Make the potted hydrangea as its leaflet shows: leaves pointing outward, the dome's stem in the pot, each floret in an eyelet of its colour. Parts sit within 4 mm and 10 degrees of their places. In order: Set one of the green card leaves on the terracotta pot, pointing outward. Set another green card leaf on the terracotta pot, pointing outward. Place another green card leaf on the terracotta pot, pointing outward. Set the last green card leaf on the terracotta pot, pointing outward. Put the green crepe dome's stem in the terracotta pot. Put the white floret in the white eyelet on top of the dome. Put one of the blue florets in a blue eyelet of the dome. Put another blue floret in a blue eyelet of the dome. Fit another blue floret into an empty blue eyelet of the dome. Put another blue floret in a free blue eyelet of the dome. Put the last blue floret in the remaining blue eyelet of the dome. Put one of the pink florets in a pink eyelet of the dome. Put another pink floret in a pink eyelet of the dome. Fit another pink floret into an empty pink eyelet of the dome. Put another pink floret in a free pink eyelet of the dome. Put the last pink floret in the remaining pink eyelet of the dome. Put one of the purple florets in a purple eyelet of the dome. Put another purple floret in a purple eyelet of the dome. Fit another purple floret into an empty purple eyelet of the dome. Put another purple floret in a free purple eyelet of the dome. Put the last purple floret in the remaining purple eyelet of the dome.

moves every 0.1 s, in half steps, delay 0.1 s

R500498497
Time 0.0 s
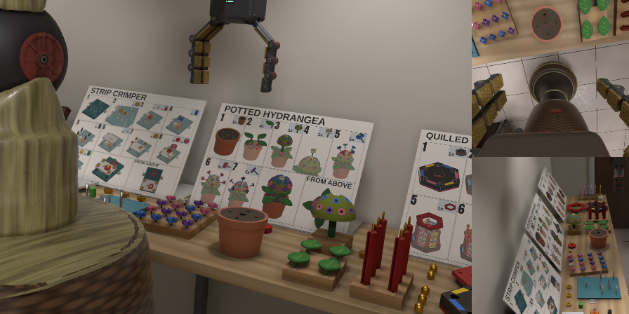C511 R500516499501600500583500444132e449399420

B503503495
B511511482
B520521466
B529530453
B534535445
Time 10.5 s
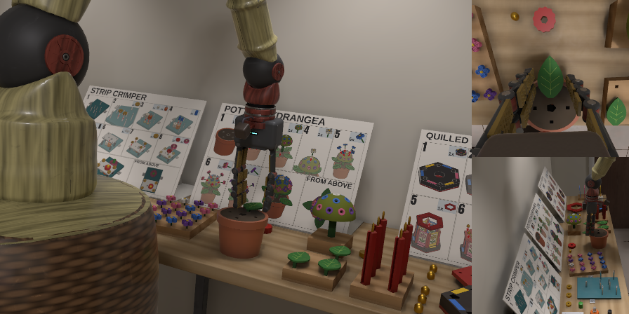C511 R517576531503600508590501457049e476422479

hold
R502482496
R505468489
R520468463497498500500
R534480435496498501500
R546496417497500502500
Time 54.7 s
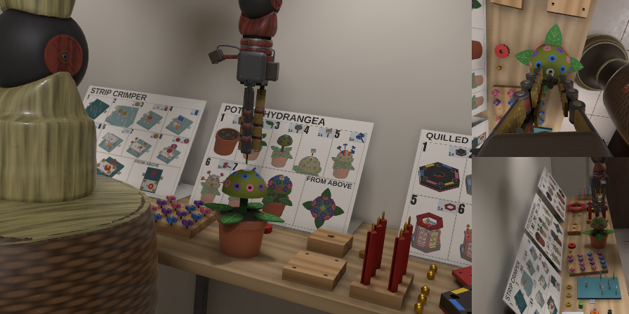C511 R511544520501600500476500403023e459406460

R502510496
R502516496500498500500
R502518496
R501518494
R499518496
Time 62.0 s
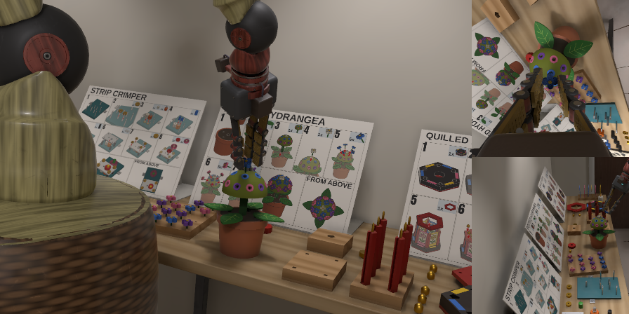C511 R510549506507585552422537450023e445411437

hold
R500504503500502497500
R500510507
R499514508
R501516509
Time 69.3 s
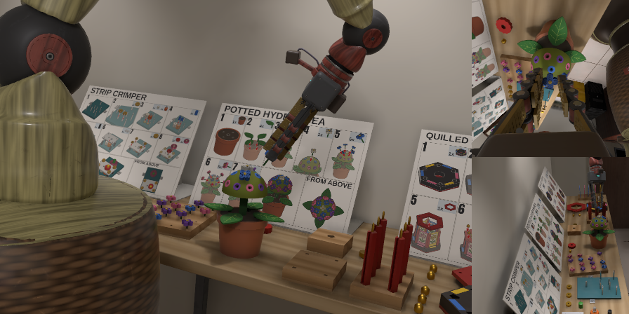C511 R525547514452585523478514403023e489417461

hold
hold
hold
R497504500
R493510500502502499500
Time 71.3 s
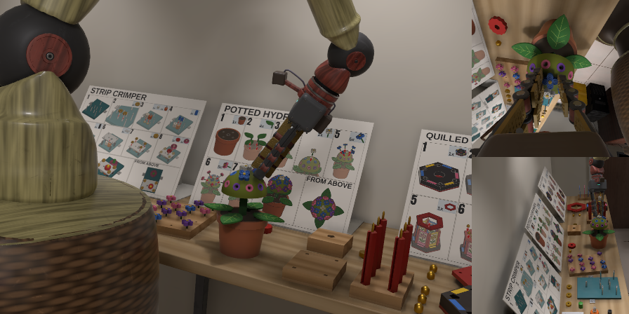C511 R520555516453585524477515404023e491419463

hold
R499498498500500500506
hold
hold
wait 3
R500488497500500497504
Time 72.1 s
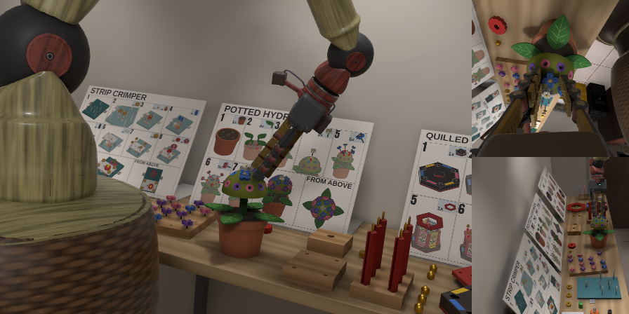C511 R520556516453585524477515404029e491419463

R506474495
R500460507496502495500
R486452528493504490500
R465462553491504484500
R447484573490506483500
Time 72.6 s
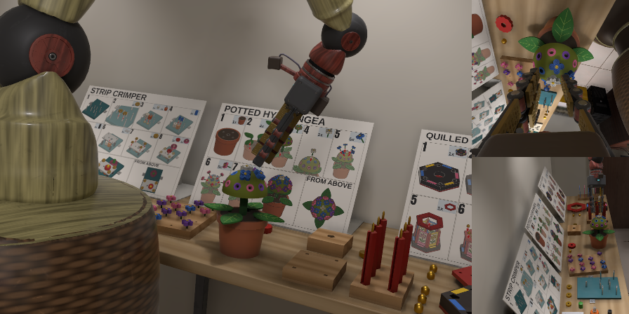C511 R518548519459588522476513404033e485415462

R436510582488506484500
R436524579490506483500
R438534575491506484500
R439538572491506484500
R441546568490506483500
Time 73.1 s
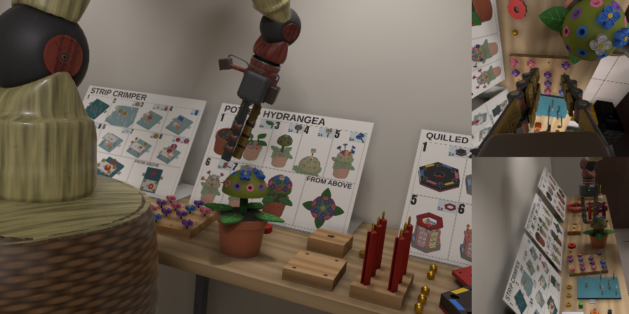C511 R502553541474596514472506404033e472413473

R442550567491506482500
R444558563493504483500
R448566558491504484500
R457572549491506484500
R467574539493506483500
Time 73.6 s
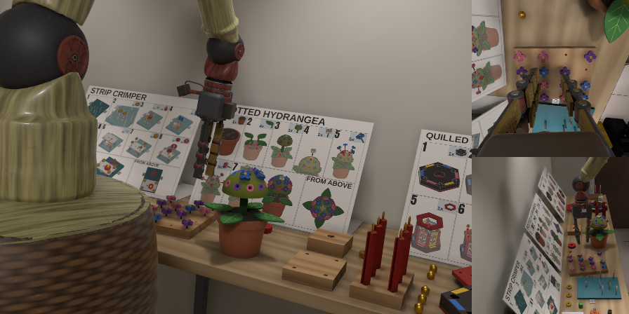C511 R486571560492600504468501405033e463423495

R478564524495504486500
R486548508496502491500
R496528501498502494500
hold
hold
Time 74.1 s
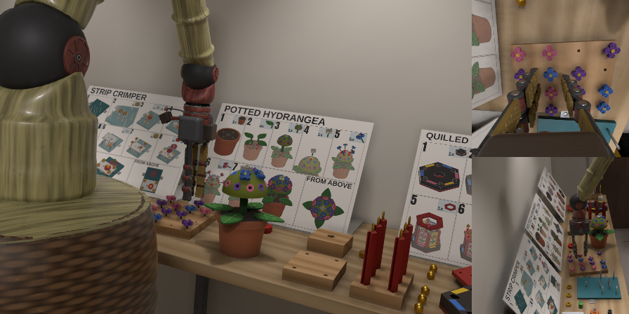C511 R482583564500600500466500406033e460430504

R500496497
hold
hold
hold
R502496496
hold
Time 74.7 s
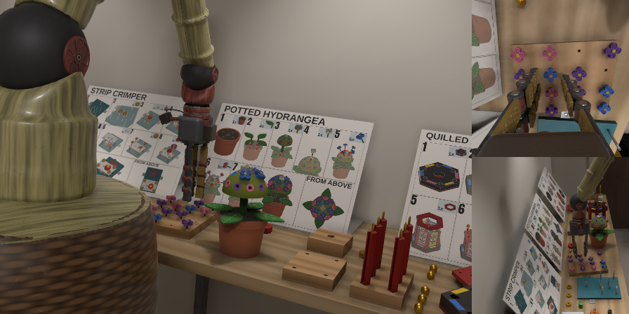C511 R482583564500600500466500406033e460430504

hold
hold
R499510498
R499524498500498500500
R500528497
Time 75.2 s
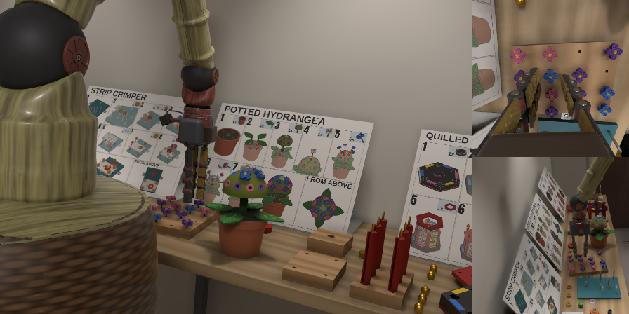C511 R482585564500600500466500406033e461431504

R500522497
R499512496
hold
hold
R500496497500500500488
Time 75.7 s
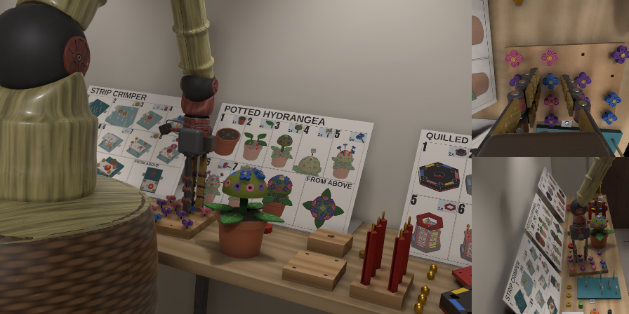C511 R482590564500600500467500406033e462434507

R500496497
hold
hold
hold
hold
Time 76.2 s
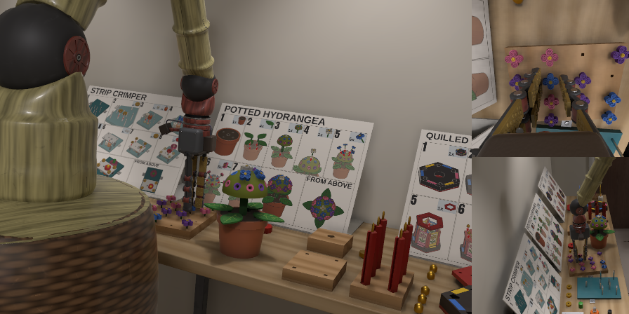C511 R482590564500600500467500406024e462434507

hold
hold
R500480497
R500462497501500502500
R506446495499494506500
R515440487494488509500
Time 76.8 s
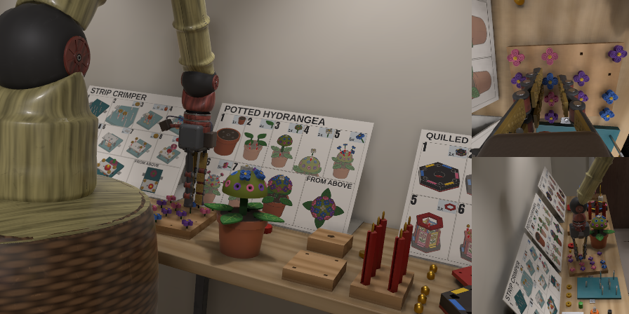C511 R482586564500600500467500406023e461432505

R536428474492480516500
R553420461488476521500
R565418453486472525500
R570422446486470525500
R572426442486470525500
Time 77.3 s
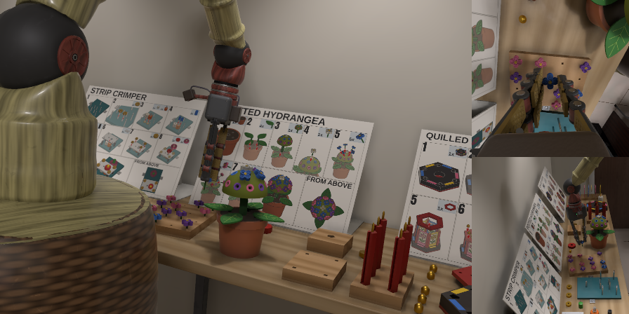C511 R493567557486599491485489402023e468425496

R572430440486470525500
R574434436485470523500
R575440433485470523500
R570452429485470523500
R561466431488474521500
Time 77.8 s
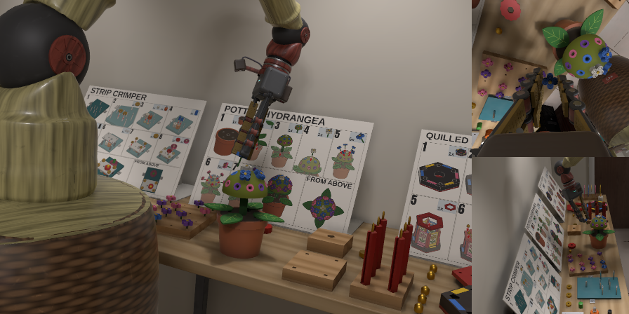C511 R513550541469591473516477404023e481426491

R533492446491482514500
R508512464493490508500
R496514481
hold
hold
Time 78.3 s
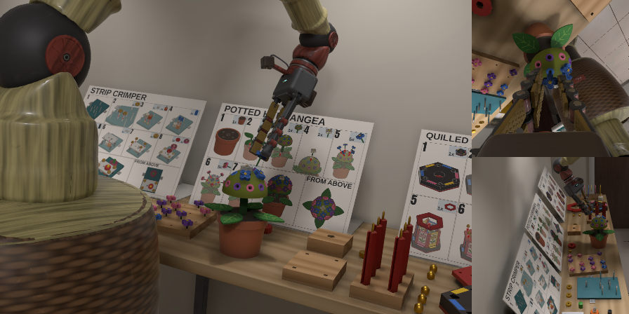C511 R521548530464585462532474409023e488430491

R500498497500498500500
hold
hold
R498504494
R495512489500498497500
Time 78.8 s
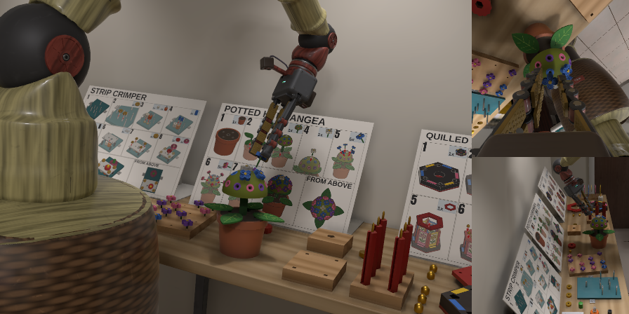C511 R521548530464585462533473410023e488430491

R491518487
R489518488
R491518487
R492516489
R496510491
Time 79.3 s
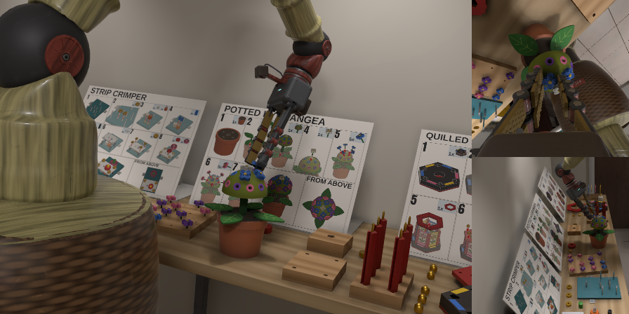C511 R519554527465585461534473410023e487430491

hold
hold
hold
R499496498502500499506
hold
hold
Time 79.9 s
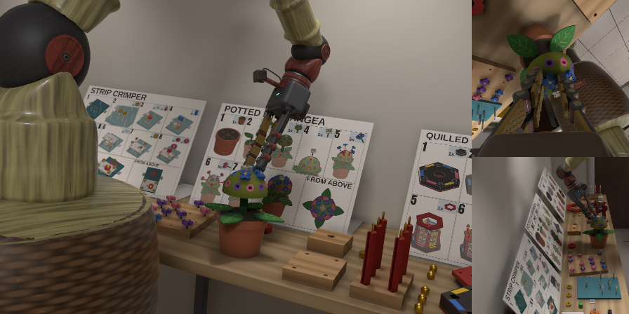C511 R518555527466586462534473410023e487430491

hold
hold
hold
R502490499500500500504
R506476505502502499500
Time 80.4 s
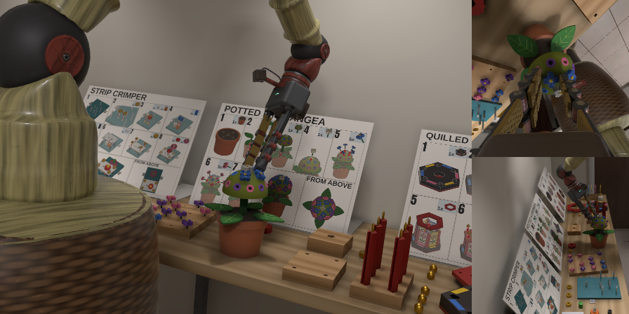C511 R518555527466586462534473410029e487430491

R494470519505508494500
R466472532508516487500
R436490534510522483500
R414514531510526480500
R406534524510528480500
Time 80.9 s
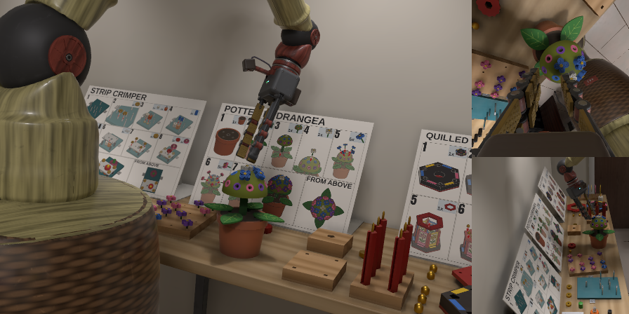C511 R512551533469590470522476405033e480424489

R407542521513528481500
R410548516513526481500
R411552513513526481500
R412554512513528481500
R412556512513528481500e453498520
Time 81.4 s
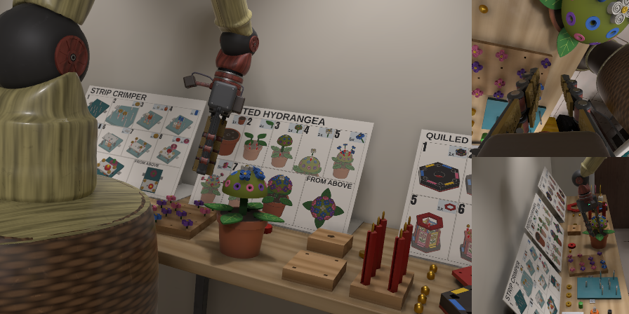C511 R487563539482597485493484401033e465418487

R418560510513526481500
R429560508511524482500
R445554503509520486500
R467542502507514490500
R484526499505508494500
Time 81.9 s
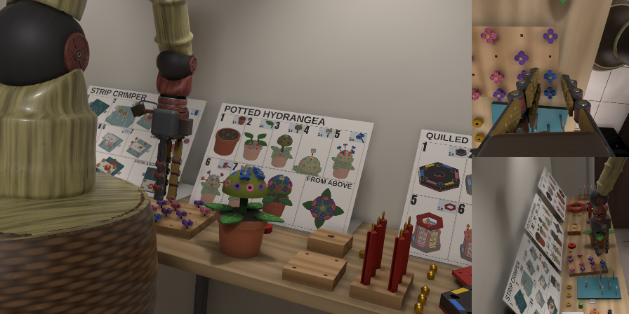C511 R466579543497600498469497405033e453420493

hold
hold
hold
hold
R500512497
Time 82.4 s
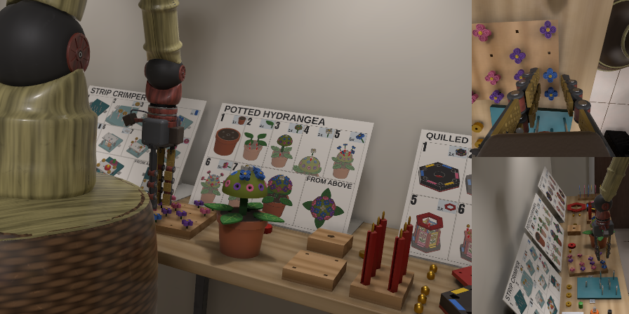C511 R465583543500600500466500406033e452422494

R500526497
R500530497500498500500
R499524498
R499512498
hold
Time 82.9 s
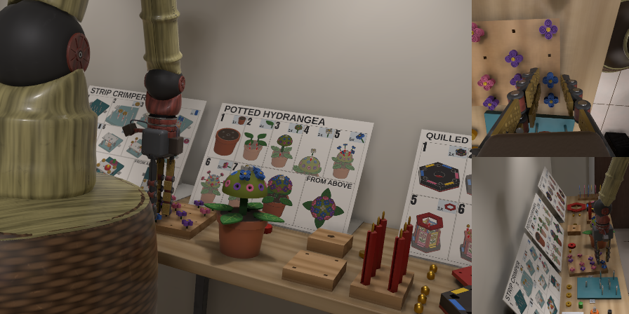C511 R465589543500600500467500406033e453426499

R499496496
R499496496500500500488
hold
hold
hold
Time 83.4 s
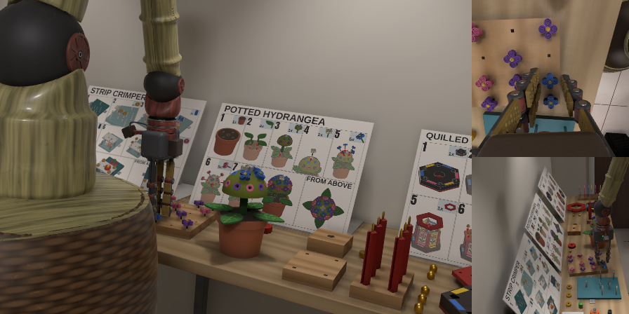C511 R464590543500600500467500406033e453426499

hold
hold
hold
hold
R500480497
R502462496
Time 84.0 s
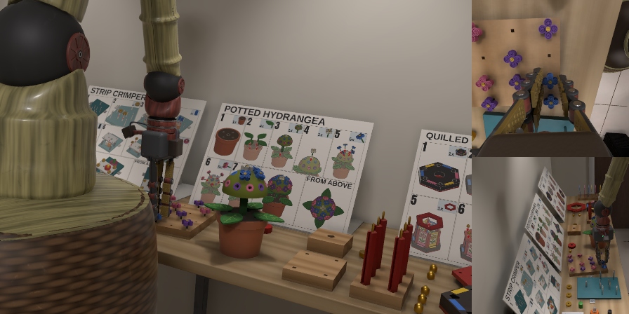C511 R464590543500600500467500406023e453426499

R508444497496502495500
R516434495490506493500
R538422492482508489500
R561414485475510483500
R577412483473512480500
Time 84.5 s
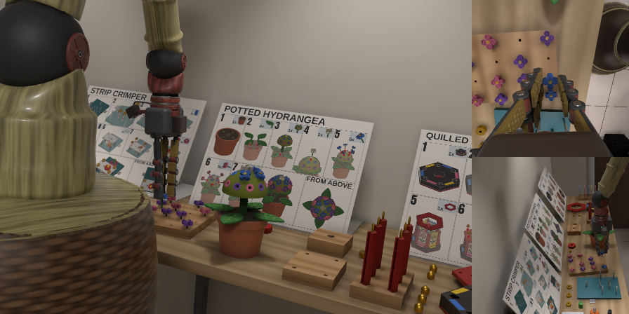C511 R469575542505600493463495407023e451418492

R585414480470512480500
R589418477470512480500
R591424475470512480500
R590434474472510478500
R584448473474510482500
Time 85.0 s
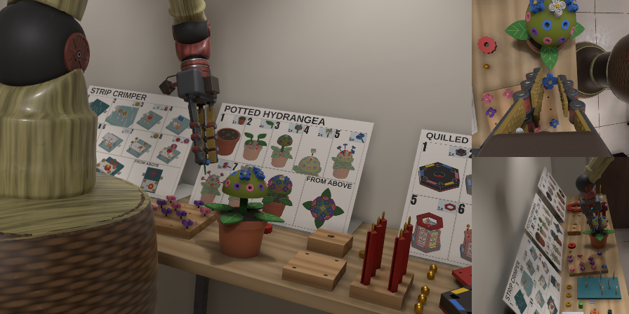C511 R491554537519592467451480415023e454415489

R563476474482508486500
R538500477489504491500
R515506484
hold
hold
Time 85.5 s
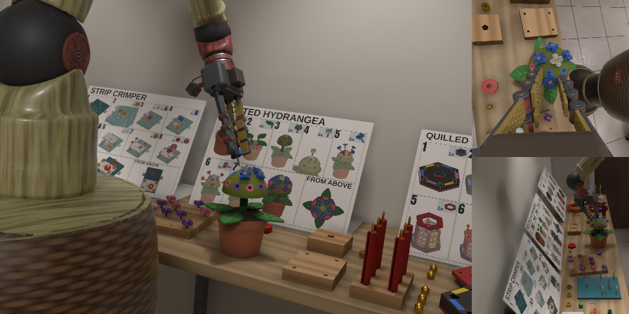C511 R505549532525585453444473421023e459418493

hold
hold
R502504493
R505512489502502499500
R507518485
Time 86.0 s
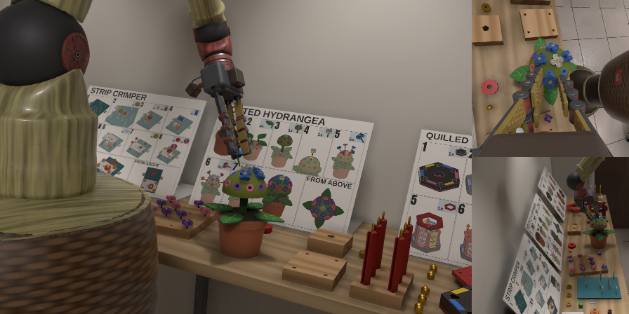C511 R505549532526584453444474421023e459418493

R507518485
R507518485
R505516486
R503508490
hold
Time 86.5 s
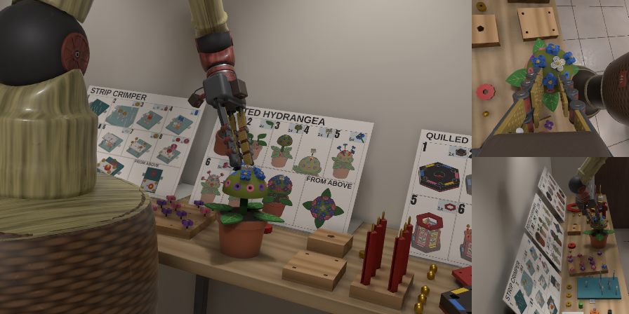C511 R507555528526585453443474422023e461420494

hold
hold
R500498497500500500506
hold
hold
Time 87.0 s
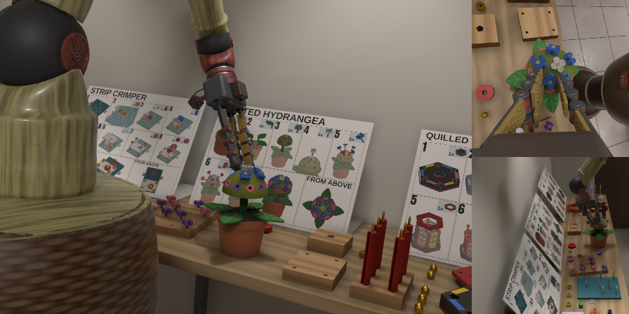C511 R507555528526584453443474422023e461421494

hold
R498496497
hold
R500496497501500502504
R494492502
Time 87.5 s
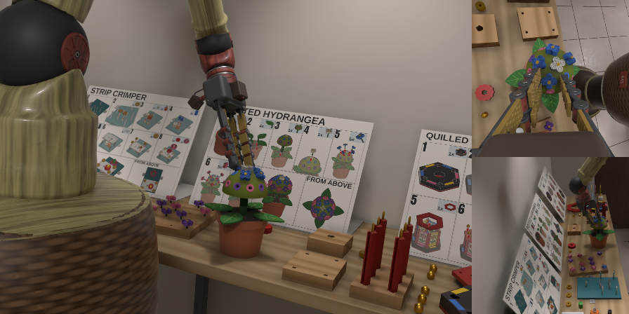C511 R507555528526584453443474422029e461420494

R485484511504498502500
R461490518509496506500
R436506524515494511500
R416524527519492513500
R406536527522490516500
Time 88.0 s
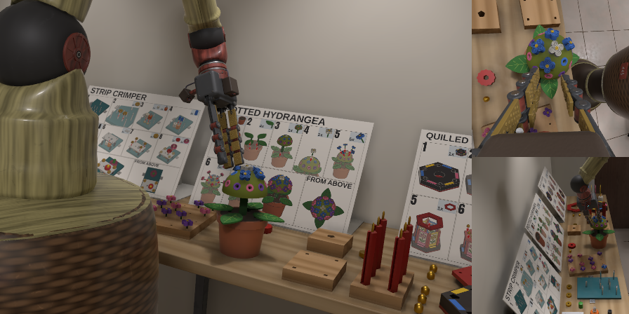C511 R499555533523588460447477419033e457418492

R401542528525490517500
R404546528526490518500
R406550527526490518500
R409554525526490518500
R415556523523492518500
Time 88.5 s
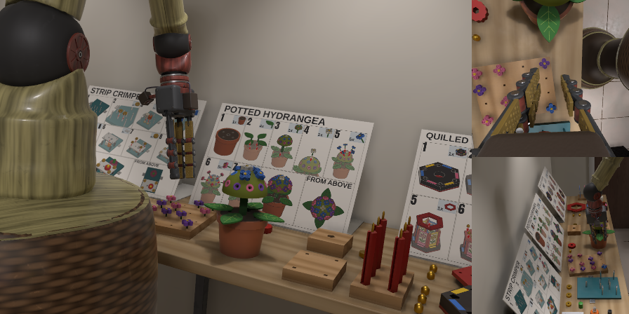C511 R473567541513597481458488410033e449417491

R423558520522492516500
R443554514519492513500
R468542506515496511500
R486524501509498509500
R495508496
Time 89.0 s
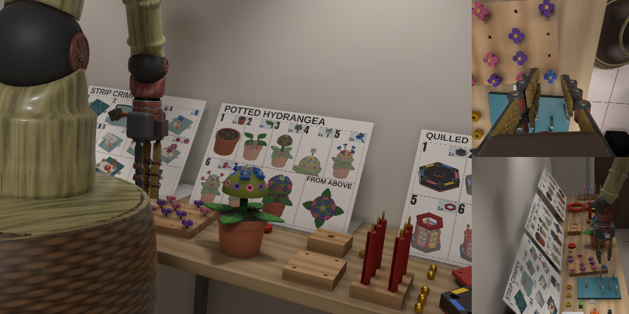C511 R456582546502600498465499406033e446422495

R499500496
hold
hold
hold
R499512498
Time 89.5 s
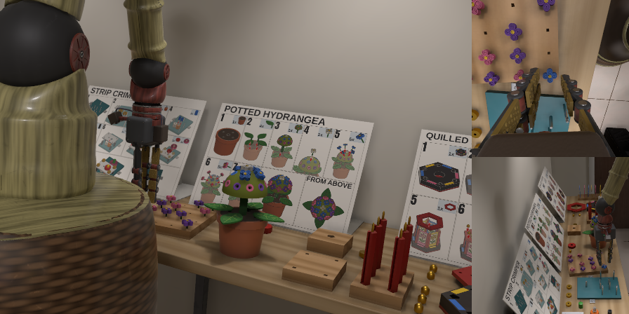C511 R456583546500600500466500406033e446422496

R499526498502498499500
R499530498
R499522498
R500510497
R500500497
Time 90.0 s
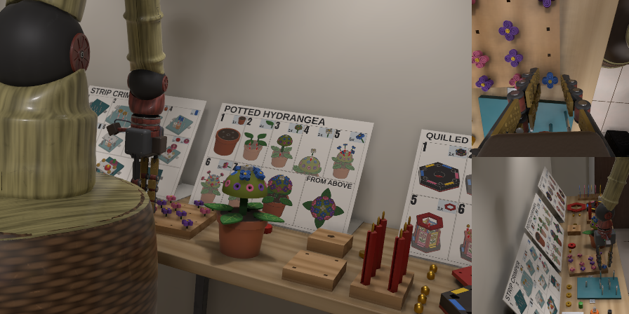C511 R455590546500600500467500406033e447426500

hold
R499496496500500500488
R499496498
hold
hold
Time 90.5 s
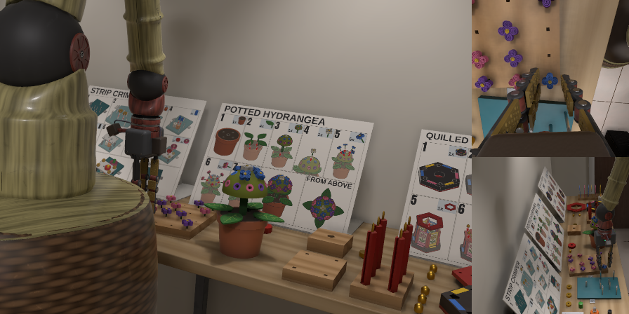C511 R455590546500600500467500406033e447427500

hold
hold
hold
hold
R500482497
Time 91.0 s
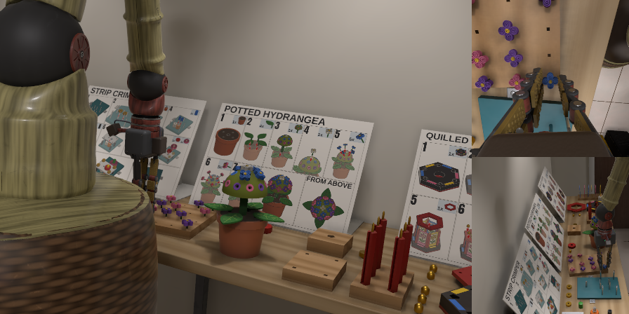C511 R455590546500600500467500406023e447427500

R502464496
R505448494501498494500
R512440486500494490500
R528426474500492483500
R546416461501490477500
